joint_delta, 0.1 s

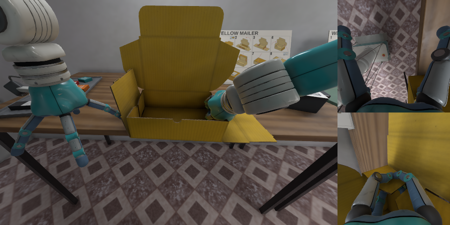R joints 72 41 -97 113 -163 74 152, 503 -134 811, 73 3 -68, -51 68 -52, 2, tips 0 -6 122, 6 0 123, 0 9 122, -7 0 122. L joints 72 60 -83 125 -103 76 119, 353 211 837, -1 0 -100, 79 61 0, 126, tips 0 94 108, 95 0 108, 0 -95 109, -95 0 109. Torso joints 419. Base. Head 2 34. Camera 165 3 1029, 83 3 -56, 3 -100 0

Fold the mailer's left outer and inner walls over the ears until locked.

R497496495494490500501498t502525480i461499453m504464464r530498475 L500499500500500500500500i500500500m500500499r495500497 B500500500
